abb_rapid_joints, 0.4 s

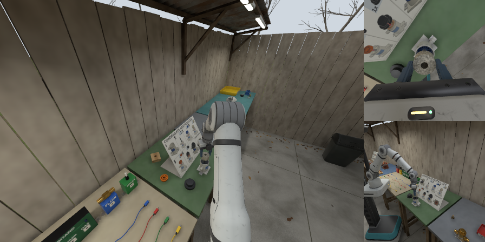R joints 18 37 97 0 46 -18, 598 -178 151, 0 0 -100, 0 -100 0, 52. Torso joints 589. Base. Camera 12 129 795, 84 -20 -51, -23 -97 0
MoveAbsJ [18.2,37.4,96.6,-0.3,45.9,-18.3], vmax, fine, tool0;
g_MoveTo 52.4;
Set_torso [589.3];
Set_base [0.0,0.0,0.0];

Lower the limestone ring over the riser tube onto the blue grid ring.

MoveAbsJ [18.3,38.4,96.5,-0.2,45.0,-18.4], vmax, fine, tool0;
g_MoveTo 49.0;
